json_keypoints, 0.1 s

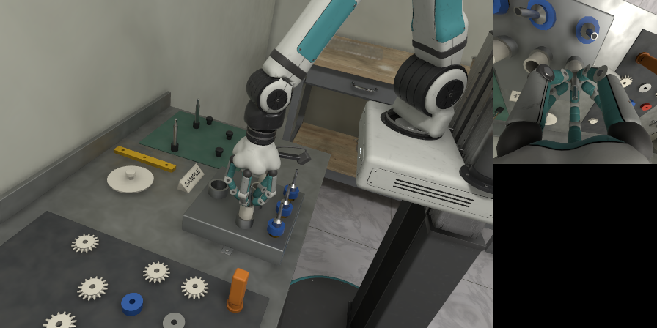R 376 234 134, 0 -1 -100, 66 75 -1, 24, tips 0 -20 146, 19 -6 146, 12 16 146, -12 16 146, -19 -6 146. Base. Camera 274 879 638, 15 -82 -54, -95 -27 15
{"arm": {"points": [376.1, 235.2, 253.6, 361.2, 217.8, 133.7, 390.4, 251.1, 133.4], "thumb": [0.0, -20.0, 146.1], "index": [18.7, -6.5, 146.4], "middle": [12.1, 16.1, 146.2], "ring": [-12.2, 16.0, 146.5], "little": [-18.9, -6.1, 146.3]}, "base": [0.0, 0.0, 0.000]}

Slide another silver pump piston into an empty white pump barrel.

{"arm": {"points": [376.0, 235.2, 253.6, 360.6, 217.1, 133.8, 391.0, 251.9, 133.5], "thumb": [0.0, -21.3, 146.1], "index": [20.6, -7.4, 146.6], "middle": [12.3, 17.4, 146.3], "ring": [-12.4, 17.2, 146.5], "little": [-20.2, -6.1, 146.3]}, "base": [0.1, 0.0, 0.000]}
